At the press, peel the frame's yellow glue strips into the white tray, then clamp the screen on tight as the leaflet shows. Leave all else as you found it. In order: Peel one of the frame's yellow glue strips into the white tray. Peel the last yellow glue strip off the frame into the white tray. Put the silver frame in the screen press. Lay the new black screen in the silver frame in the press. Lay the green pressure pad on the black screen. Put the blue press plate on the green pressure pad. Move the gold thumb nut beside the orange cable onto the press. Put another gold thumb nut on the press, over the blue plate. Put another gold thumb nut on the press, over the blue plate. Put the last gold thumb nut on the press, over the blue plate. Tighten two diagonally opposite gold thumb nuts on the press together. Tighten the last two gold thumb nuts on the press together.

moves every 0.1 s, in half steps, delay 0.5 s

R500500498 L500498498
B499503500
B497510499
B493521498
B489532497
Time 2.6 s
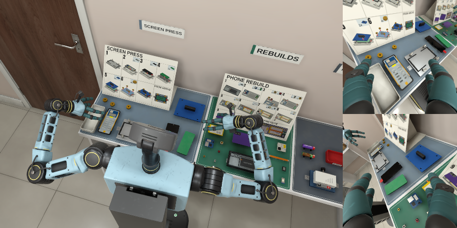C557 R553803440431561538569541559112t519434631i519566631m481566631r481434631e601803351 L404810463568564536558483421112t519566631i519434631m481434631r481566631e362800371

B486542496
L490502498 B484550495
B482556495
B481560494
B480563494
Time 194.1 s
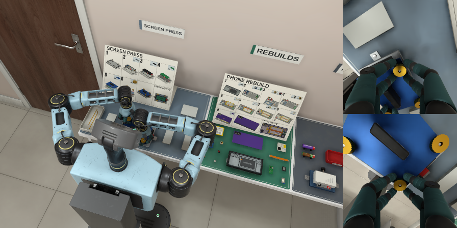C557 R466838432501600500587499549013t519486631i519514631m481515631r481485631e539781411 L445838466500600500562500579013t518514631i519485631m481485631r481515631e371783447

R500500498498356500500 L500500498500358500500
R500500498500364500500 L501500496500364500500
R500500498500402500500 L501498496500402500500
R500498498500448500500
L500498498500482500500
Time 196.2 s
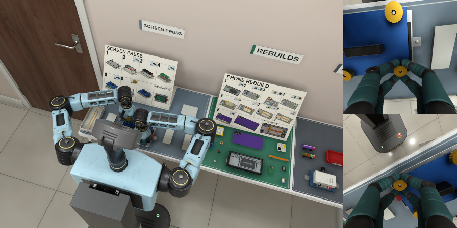C557 R466838432500600500431500572000t519494632i519508631m481510632r481493632e539777411 L445838465500600500409500541001t519510631i519493632m481493632r481508632e371786446

R500498498500644500500 L500496498500644500500
R500498498500644500500 L500498498500644500500
R500498498502642500500 L500498498500644498500
R500498498502644500500m500468476 L500496498500644498500
R500498498500644500500 L500496498500644498500
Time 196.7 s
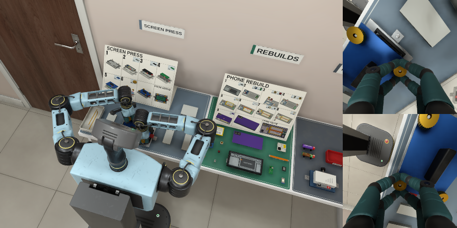C557 R466839432500600500503500600000t519496630i519506630m481504630r481497630e539778411 L445839465500600499466500594000t519504629i519495630m481496630r481506630e371784447

R499498498500644500500t499520488i500470479m500470479r500529479 L500498498500644500500e501488502
R499498498500644500500t499520487i500469476m500467475r500532475 L500496498500644500500t500483490i500532476m500530477
R499498498500644500500t499519489i500471480m500470479r500528479 L500496498500644500500
R500498498500644500500t499517490i500474482m500472481r500524483 L500496498500644500500m500528478
R498498500500644500500t499518489i500471480m500468478r500526481 L500498498500644498500t499486492i500532478m500525482r500469479
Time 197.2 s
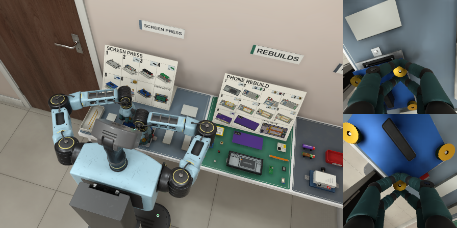C557 R466839432500600500588500548000t519497630i519506630m481505630r481497630e539781410 L444839465500600499564501577000t519504629i519495630m481496630r481506630e371783447

R498500500500644500500t499514492i500477486m500473484r500520487 L498500500500644498500t499486491i500534475m500526480r500467476
R500500500500644500500t499517490i500474483m500469480r500522484 L500498500500644500500t499485491i500536474m500525480r500464474
R500500500500644500500t499518488i500471479m500464475r500523482 L500500500500644500500i500537473r500462473
R500498502500644500500t498521487i500469476m500460471r500524481 L500500502500644500500i500535474m500522482
R501500504500644500500i500468476 L498502501498644500500
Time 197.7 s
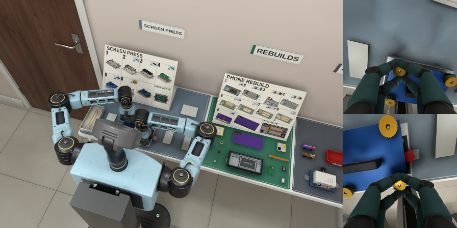C557 R466838432500600500586500448000t520498629i519505630m481507631r481500629e539784410 L445838465499600500599501484000t520500627i519492631m481501628r481508631e371781447

R501502504500644500500 L500504502498644500500m500522483e501490502
R501502502500644500500 L500504500500644500500
R503502503500644500500i500467475 L500504500500644500500
R502502500500636500500 L502502500500636500500
R504502501498598500500 L502502500500598500500
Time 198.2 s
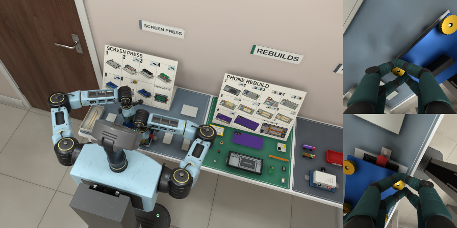C557 R466838432500600500499500400000t520499629i519505630m481511633r481504626e539787409 L445838465500600500537500407000t520498626i519493632m481505626r481512632e371780447

R502502499500554500500 L502504499500554502500
hold
R504502499
hold
hold
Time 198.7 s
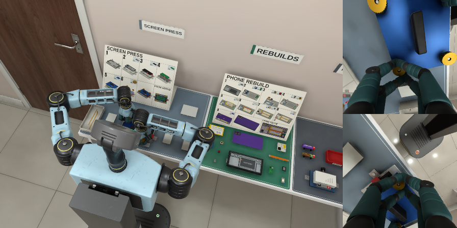C557 R466838432500600500414500449000t519500628i519507631m481511633r481504626e538792408 L444838465500600500439500421000t520498626i519492632m481505625r481512632e370778447

Rt500515490i500468477m500464475r500519485 Lt499490493i500533476m500518486r500464476
Rt500499498i500485490m500481488r500501497 Lt499504500i500516489m500500498r500482489
Rt499481503i500508498m500505497r500479504 Lt499521505i500492498m500478505r500505498
Rt499476503i500517499m500514498r500470505 Lt499526506i500483499m500470506r500513499
Rt499475504 Lt499525506i500484500
Rt499474504i500512501r500469506 Lt500514501i500487500m500475504
Rt499473504r500467505 Lt500505500i500494500m500489501r500505500
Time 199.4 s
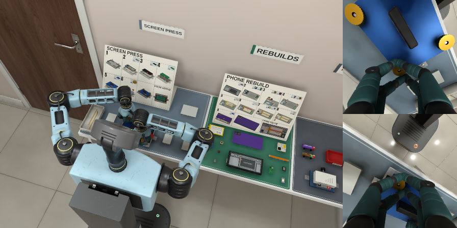C557 R465838432500600501404500471000t519500628i519509632m481512633r481505626e538793408 L444838465500600500422500437000t520498626i519491632m481505625r481512632e371778448

Rt499482502r500467504 Lt500501500i500498500m500496500
Rt500499500r500492501 Lm500501500
Rt500507500r500504500
Rr500510500 L495498497
Rt500505500
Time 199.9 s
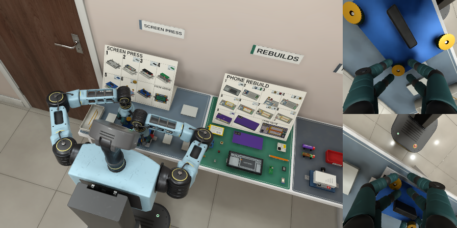C557 R464838432500600501404500472026t519482629i519524631m481524631r481492627e537793408 L444838465500600500422500437032t519525631i519476631m481478631r481523631e371778448

hold
hold
R500486498 L500486498
R501464496 L500464498
R505440497500496500500e506462510 L497440497500498500500
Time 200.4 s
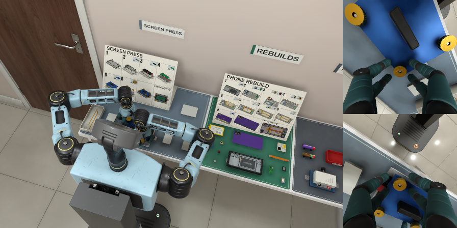C557 R466838432500600500404500471037t518472631i519525631m481525631r481470631e538793408 L444838465500600500422500437035t519526631i519474631m481474631r481525631e371778448

R513424497500492500500e516436510 L488424497500492500500
R529424499500480500500e530418503 L472422495500480500500
R549434500498466500500e542428490 L450432494500466500500
R574448502498452500500 L428448492500450500500
R594460505500438500500 L407462493500438500500
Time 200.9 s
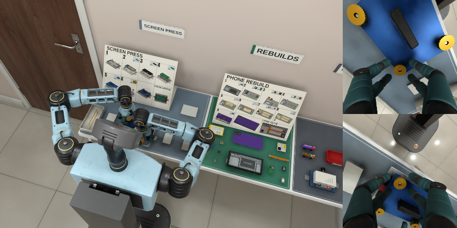C557 R466836432500600500404500471035t518474631i519525631m481525631r481474631e538792408 L445836466500600500422500437035t519526631i519474631m481474631r481525631e371777448

R606468504500430500500 L395468492500430502500
R610472505500426498500 L391470491500426502500
R604474504500430498500 L395472490500428502500
R594478503500436498500 L407476493500436502500
R578482501499448498500 L423482493498448501500
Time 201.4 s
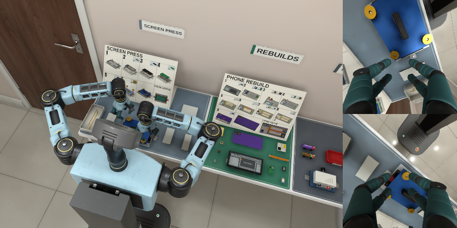C557 R473822433500600500411500455035t518474631i519525631m481525631r481474631e545779408 L437822465500600500434500425035t519526631i519474631m481474631r481525631e364772445

R562486501499460498500 L441486495498458501500
R541490502500472498500 L460490496500472502500
R523494500
hold
hold
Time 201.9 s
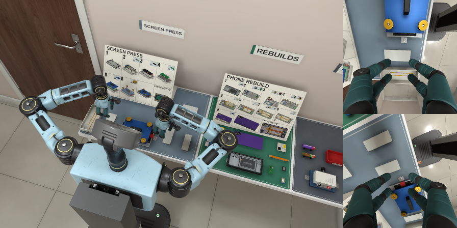C557 R495816434499600501443500418035t518474631i519525631m481525631r481474631e559776395 L416816464500600501478501402035t519526631i519474631m481474631r481525631e346770432

R500500498
hold
hold
hold
hold
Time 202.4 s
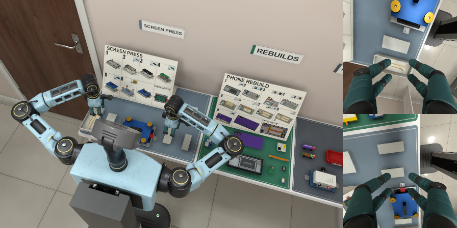C557 R503814435500600500461500408035t518474631i519525631m481525631r481474631e564775390 L408814463500600500498500400035t519526631i519474631m481474631r481525631e341770427

hold
hold
hold
hold
hold
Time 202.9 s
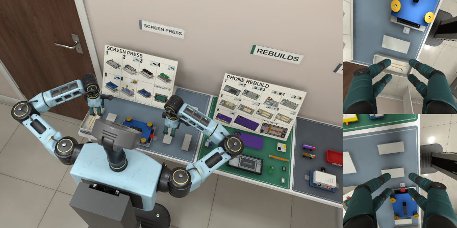C557 R503814435500600500461500408035t518474631i519525631m481525631r481474631e563775390 L408814463500600500498500400035t519526631i519474631m481474631r481525631e341770427

hold
hold
hold
hold
hold
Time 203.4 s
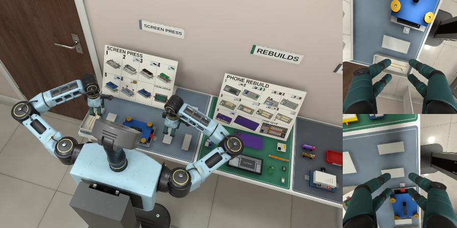C557 R503814435500600500461500408035t518474631i519525631m481525631r481474631e563775390 L408814463500600500498500400035t519526631i519474631m481474631r481525631e341770427

done
